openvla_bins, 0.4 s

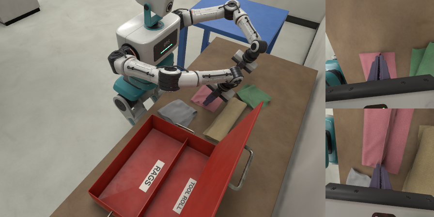R 231 -32 1175, -31 43 85, 74 67 -7, 2. L 397 -190 1311, -30 44 85, 75 66 -8, 3. Base. Camera 904, 1 -65 -76

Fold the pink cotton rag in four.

131 135 132 128 128 128 11 130 134 132 128 128 128 11 128 128 128
